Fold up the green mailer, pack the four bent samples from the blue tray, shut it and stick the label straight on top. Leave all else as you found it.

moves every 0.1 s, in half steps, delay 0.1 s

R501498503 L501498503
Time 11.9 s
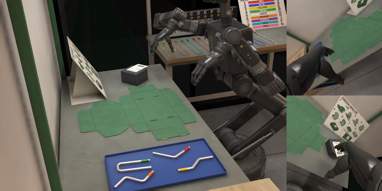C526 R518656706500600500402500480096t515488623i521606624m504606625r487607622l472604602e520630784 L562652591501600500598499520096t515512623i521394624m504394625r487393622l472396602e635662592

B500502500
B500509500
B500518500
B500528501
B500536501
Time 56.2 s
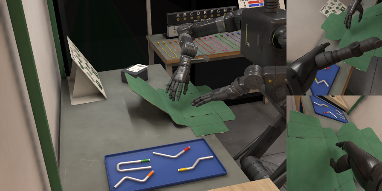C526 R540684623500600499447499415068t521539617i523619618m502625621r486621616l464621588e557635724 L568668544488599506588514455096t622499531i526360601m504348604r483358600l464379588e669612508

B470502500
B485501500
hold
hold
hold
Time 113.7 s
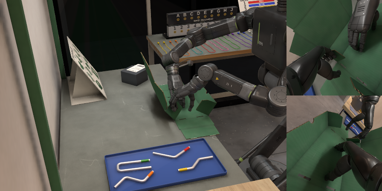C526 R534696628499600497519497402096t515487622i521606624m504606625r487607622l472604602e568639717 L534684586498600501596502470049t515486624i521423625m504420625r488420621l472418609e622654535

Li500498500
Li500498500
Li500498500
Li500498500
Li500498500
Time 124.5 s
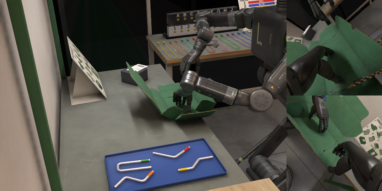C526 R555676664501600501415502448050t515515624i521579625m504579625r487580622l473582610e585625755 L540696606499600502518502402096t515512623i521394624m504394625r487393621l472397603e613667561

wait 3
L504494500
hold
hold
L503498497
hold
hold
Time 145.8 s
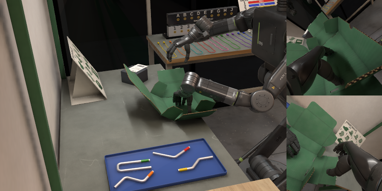C526 R536652658479598496404479483070t515504624i521589625m504590625r487590622l473591609e576641737 L540697606497600503519503402096t516513622i521394624m504394625r487393621l472397603e614667561

R480506491503470497500t500512500i500488500m500488500r500489500l500489501
R476508489504462495500t500512500i500487500m500488500r500488500l500487500e510488527
R476510489505460494500t500511500i500490500m500489500r500489500l500490500e509486524
R476508489503460493500i500497500m500499500r500494500l500496500
R476508489502460495500t500499500i500499500m500499500r500498500
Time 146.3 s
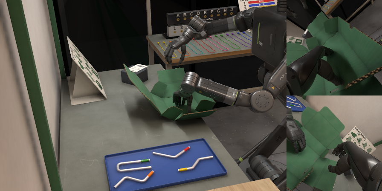C526 R532653657484599495411484458041t515519624i521574625m504575625r487575622l473576609e578639741 L540697606498600502519503402096t516514622i521394624m504394625r487393621l472397603e613667561

R476508489502460495500t500501500i500499500m500497500r500499500 Lm502510503
R476508489504460495500t501509498i500494499m500495499l500499500
R475508488504460495500t500502500i500498500m500498500
R475508488502460495500t500505500i500498500m500498500
R476508489502460495500t500497501i500502501m500500501
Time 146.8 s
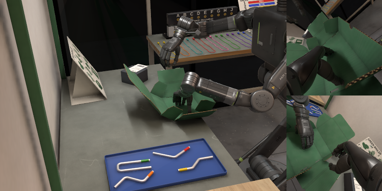C526 R527656654491599494429489430033t515524624i521571625m504572625r487573622l473575610e578637742 L540697606497600503519503402096t516514622i521394624m504394625r487393621l472397603e614667561

R476506489504460495500
R476508489504460495500t500497500m500501500
R475508487502462495500 Lm502509502
R476512489503462493500
R477516487502462490500
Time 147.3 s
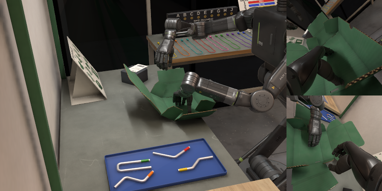C526 R521657652498600495456494410036t515522624i521572626m504572625r487573622l473575610e575636737 L540697606497600503519503402096t516514622i521394624m504394625r487393621l472397603e614667561

R477522487503462488500
R477524487503462488500
R476524489503462488500
R476526489501462487500
R477524487501462487500
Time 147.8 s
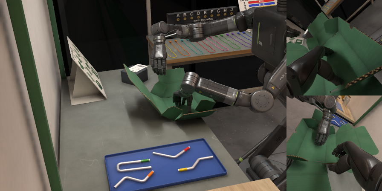C526 R516663650509600498487499401036t515521624i521572626m504573625r487573622l473575610e569636725 L540697606498600503519503402096t516514622i521394624m504394625r487393621l472397603e614667561

R480526486502462486500
R481528489503464488500
R483534490502470490500
R487546494502478492500
R491556496502486492500
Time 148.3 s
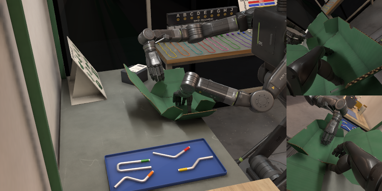C526 R512670647519598503516500401036t515521624i521572626m504573625r487573622l473575610e563631705 L540697606498600503519503402096t516514622i521394624m504394625r487393621l472397603e614667561

R492564498503492493500
R494558499502492495500
R497538501
R500516500
hold
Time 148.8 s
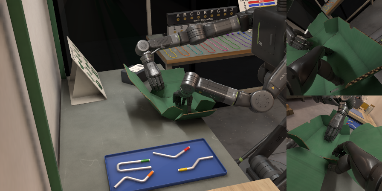C526 R512683647524597505523500403036t515521624i521572626m504573625r487573622l473575610e563628688 L540697606498600503519503402096t516513622i521394624m504393625r487393621l472397603e614667561

hold
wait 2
Rt500503500i500496500m500497500r500496500l500499500
Rt500505500i500494500m500495500r500494500l500496500
Ri500493500m500495500r500494500
Rt500504500i500493500m500495500r500494500l500496500
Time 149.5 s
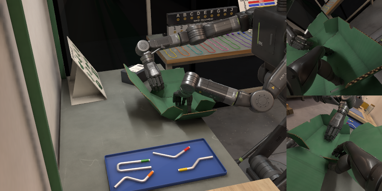C526 R511683647524597506523500403031t515524624i521569626m504570625r487570622l473573610e563628688 L540697606498600503519503402096t516513622i521394624m504393625r487393621l472397603e614667561

Rt500503500i500493500m500495500r500494500l500496500
Rt500503500i500493500m500495500r500494500l500496500
Rt500504500i500493500m500495500r500494500l500495500
Rt500504500i500493499m500495500r500494500l500495500
Rt500504500i500493499m500495500r500494500l500494500
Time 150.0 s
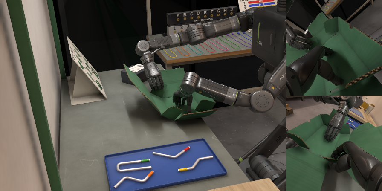C526 R511683647524597506523500403016t515529624i521558626m504562626r487560622l473567610e563628688 L540697606498600503519503402096t516513622i521394624m504393625r487393621l472397603e614667561

Rt500504500i500495500m500494500r500494499l499494500
Rt499504500i500497500m500494500r500494499l500494500
Rt499504500m500494500r500499500l500494500
Rt500505499i500496499m500499499r500498499l500492500
Rt502517494i499490496m500497497r501496498l500492499
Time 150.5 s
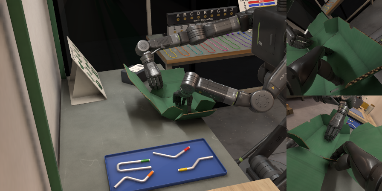C526 R511683647524597506523500403003t515534625i521550625m504553626r487554622l473557610e563628688 L540697606498600503519503402096t516513622i521394624m504393625r487393621l472397603e614667561

Rt503527488i498485493m500494496r501495498
Rt504530486i498484492r501494498l501497499
Rt504530486i497483492m501493497
Rt503530486 Lm501510501
Ri497482491r501494497l502498499
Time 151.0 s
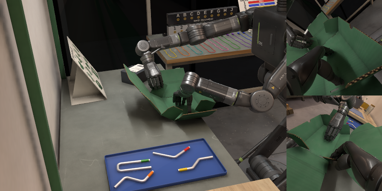C526 R511683647524597505523500403000t515537624i522548625m504552624r487554622l472551609e563628688 L540697606498600503519503402096t516513622i521394624m504393625r487393621l472397603e614667561

hold
hold
R497502501499502506500 Lm502510502
R506502501499504513500
R513502501497506516500 Lm502510503
